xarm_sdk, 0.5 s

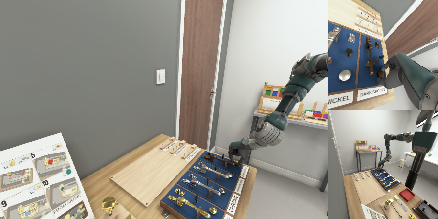R 284 -382 35, 0 0 -100, 78 -62 0, 9, tips 15 30 124, 16 64 125, 7 45 63, -10 42 56, -22 42 51. Base. Camera 302 313 484, 45 -84 -30, -88 -48 1
arm.set_servo_cartesian([284.4, -381.8, 34.9, -179.9, 0.2, 51.6])
arm.set_gripper_position(81)
arm.move_thumb(15.1, 30.3, 124.1)
arm.move_index(15.8, 63.7, 124.7)
arm.move_middle(6.7, 45.1, 62.8)
arm.move_ring(-10.5, 42.1, 56.1)
arm.move_little(-22.0, 41.8, 50.5)
base.move(0.0, 0.0, 0.0)

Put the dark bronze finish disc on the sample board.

arm.set_servo_cartesian([284.6, -382.1, 34.7, -179.9, 0.2, 51.6])
arm.set_gripper_position(96)
arm.move_thumb(15.1, 29.2, 124.1)
arm.move_index(15.8, 64.8, 124.7)
arm.move_middle(6.8, 45.2, 62.8)
arm.move_ring(-10.4, 41.3, 56.1)
arm.move_little(-21.2, 40.9, 50.9)
